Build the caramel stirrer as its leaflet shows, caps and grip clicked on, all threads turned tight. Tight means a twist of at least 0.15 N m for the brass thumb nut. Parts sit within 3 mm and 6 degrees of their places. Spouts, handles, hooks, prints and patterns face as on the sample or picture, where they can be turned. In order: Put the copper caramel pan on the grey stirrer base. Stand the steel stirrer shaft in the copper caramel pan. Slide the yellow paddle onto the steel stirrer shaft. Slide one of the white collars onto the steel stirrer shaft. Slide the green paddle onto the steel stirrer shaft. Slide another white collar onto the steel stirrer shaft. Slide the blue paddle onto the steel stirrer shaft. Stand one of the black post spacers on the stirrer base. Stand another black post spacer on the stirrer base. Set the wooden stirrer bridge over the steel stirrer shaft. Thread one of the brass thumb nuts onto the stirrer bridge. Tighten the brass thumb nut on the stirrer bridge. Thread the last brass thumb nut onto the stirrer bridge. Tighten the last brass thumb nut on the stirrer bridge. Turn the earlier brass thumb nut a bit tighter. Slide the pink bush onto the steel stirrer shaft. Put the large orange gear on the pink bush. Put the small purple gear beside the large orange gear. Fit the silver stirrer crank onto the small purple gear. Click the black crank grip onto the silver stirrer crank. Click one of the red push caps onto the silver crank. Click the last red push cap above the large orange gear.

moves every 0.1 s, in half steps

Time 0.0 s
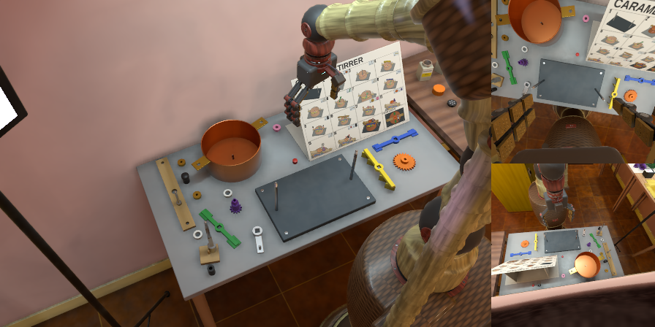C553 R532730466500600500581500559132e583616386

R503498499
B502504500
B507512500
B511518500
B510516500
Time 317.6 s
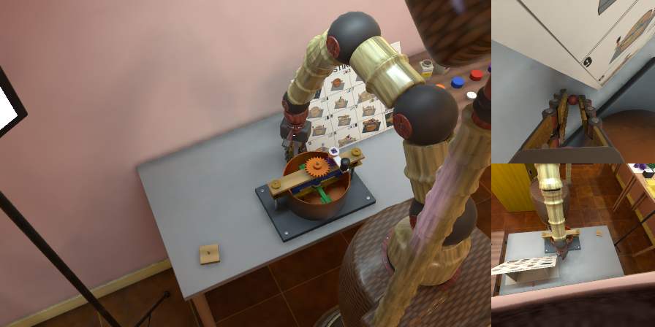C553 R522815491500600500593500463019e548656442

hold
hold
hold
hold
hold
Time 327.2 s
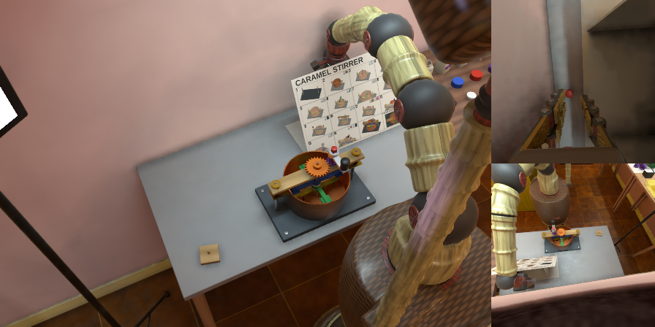C553 R561805559498600504539505408028e574677468

R497514501
hold
hold
R500494496
hold
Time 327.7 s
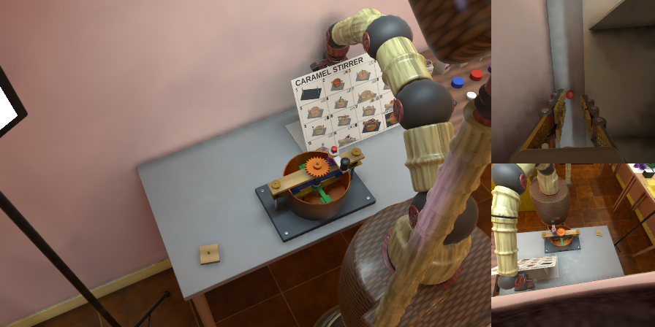C553 R560807559498600505539506408028e574678469

hold
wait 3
R500494496
hold
R498494495
hold
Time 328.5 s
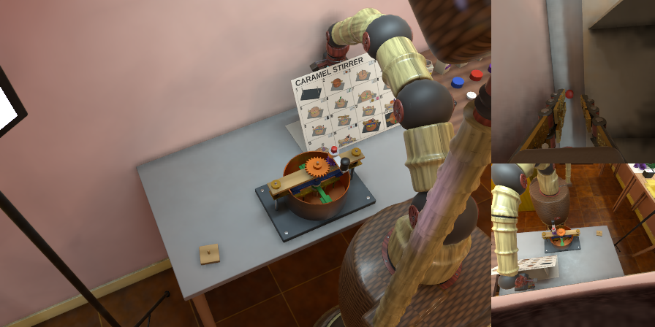C553 R560807559498600505539506408028e574678468

hold
R501502498
R500506500
R499514502
R498518504
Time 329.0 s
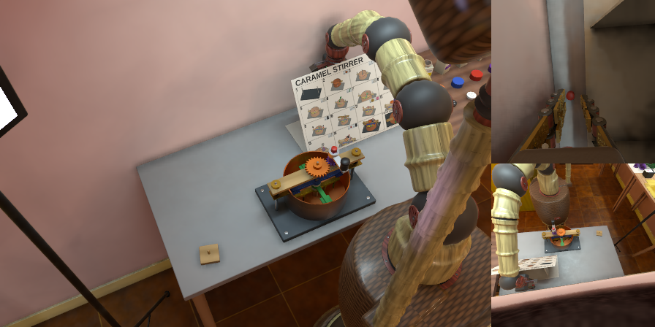C553 R560810559498600505539506408028e574680469

R497522501
R498518499
R499512497
R502506496
hold
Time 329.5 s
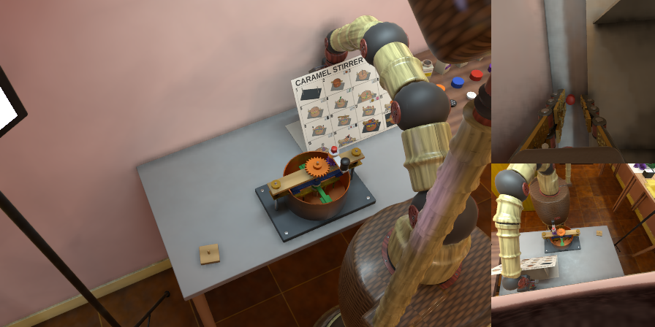C553 R560814560498600505539505408028e573684470

hold
R499496497502500501481
hold
hold
hold
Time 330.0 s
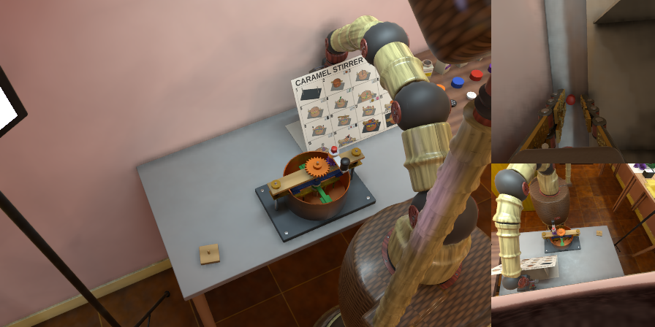C553 R560814560497600506539506408027e573684470

hold
hold
hold
hold
hold
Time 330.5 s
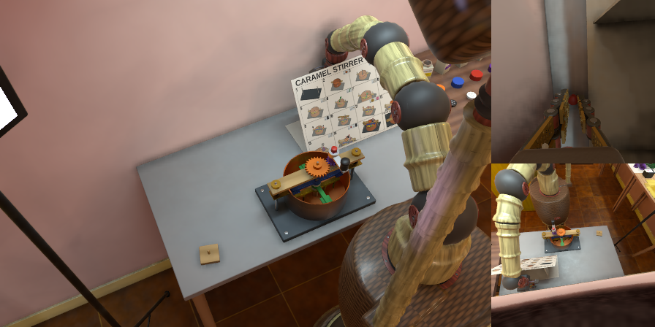C553 R560814560497600506539506408015e573684470

hold
hold
hold
R500490496
R500484496
R500474496
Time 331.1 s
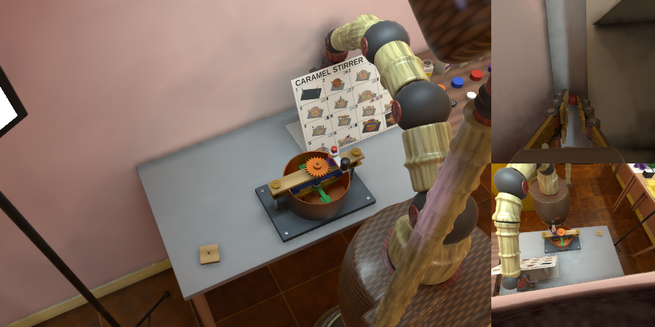C553 R560813560497600506539506408015e574683470

R501466492
R503458493498500499500
R503456493496500498500
R504454491495500496500
R502452490495500496500
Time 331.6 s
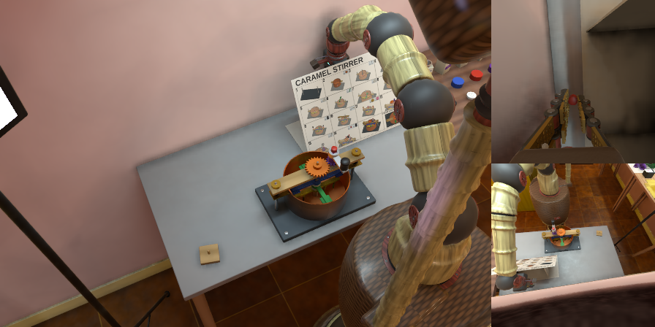C553 R561802558499600503539504408015e574676468

R502446490494500498500
R501440492494500498500
R502426494
R500418494
R500410496
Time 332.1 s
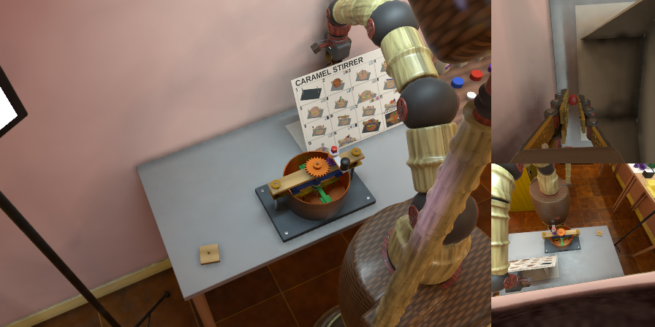C553 R561784557500600501539501408015e574666464

R500410496
R499408497
R498408499
R499408497
R499408493
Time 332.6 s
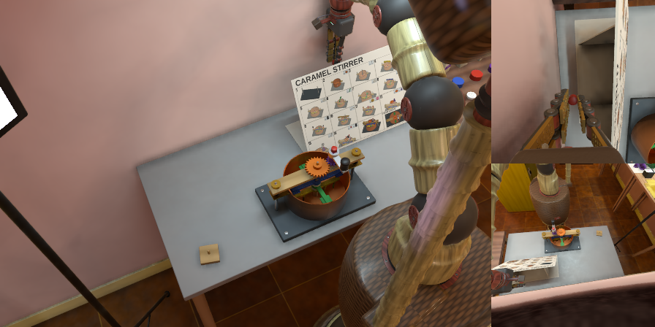C553 R561760557500600501539501408015e575654459

R496406483
R491414468498498499500
R486438440498496499500
R481464414498494499500
R480484397500492500500
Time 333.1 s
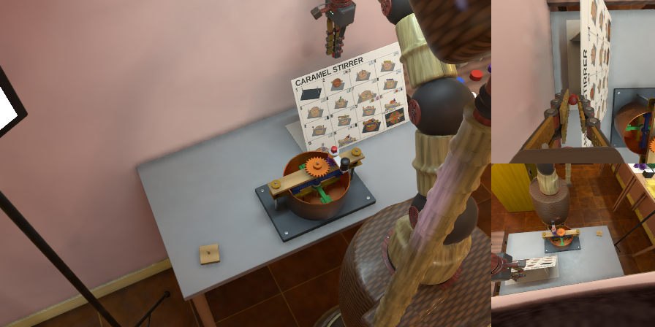C553 R558745545501600500542500409015e574638447

R478494390499492502500
R477502387497492501500
R476506389498492499500
R476508391498492499500
R476510389498492499500
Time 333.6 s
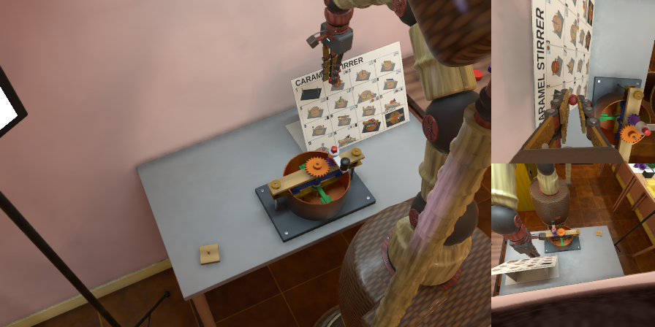C553 R551746513501600501549501413015e573624426

R477510387497492501500
R477510387497492501500
R476510389497492501500
R478510390498492499500
R477510391498492499500
